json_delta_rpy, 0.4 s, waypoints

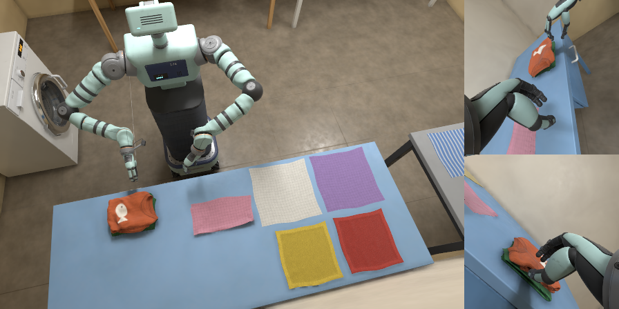R 519 -248 892, 56 0 -83, 83 0 56, 26, tips 13 20 104, 18 58 105, 3 59 105. L 535 24 923, 4 3 -100, -58 82 0, 29, tips 13 -19 104, 18 -61 105, 4 -61 105. Base. Camera 1076 98 2147, -42 9 -90, 21 98 0

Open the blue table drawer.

{"right": {"position": {"x": 0.3, "y": 0.5, "z": 0.1}, "rotation": {"roll": -0.1, "pitch": 0.0, "yaw": 0.0}, "grip": 0.33, "thumb": {"thumb_x": -0.1, "thumb_y": 0.0, "thumb_z": 0.0}, "index": {"index_x": -0.1, "index_y": 0.1, "index_z": 0.4}}, "left": {"position": {"x": 0.3, "y": 0.6, "z": -0.1}, "rotation": {"roll": -0.1, "pitch": 0.0, "yaw": 0.0}, "thumb": {"thumb_x": 0.1, "thumb_y": 0.3, "thumb_z": 0.0}, "index": {"index_x": 0.0, "index_y": -0.1, "index_z": 0.0}, "middle": {"middle_x": 0.0, "middle_y": -0.1, "middle_z": 0.0}}, "base": {"forward": -57.7, "left": -52.9, "turn_left": -0.1}}
